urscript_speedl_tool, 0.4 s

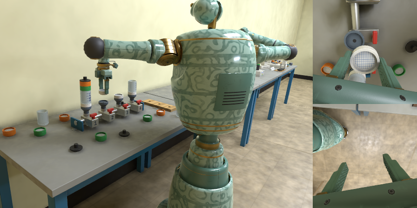R 549 225 1601, 0 100 0, 35 0 94, 73. L -272 353 1310, 1 100 -1, 61 -1 -79, 55. Base. Camera 542, 2 30 95, 100 -5 0

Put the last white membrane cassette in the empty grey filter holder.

speedl(in_tool([0.000, 0.000, 0.000, 0.00, 0.00, 0.00]), a=5) # right
rq_move(85) # right
speedl(in_tool([0.017, -0.060, 0.079, 0.00, 0.00, 0.00]), a=5) # left
rq_move(136) # left
set_base([0.000, 0.000, 0.000])
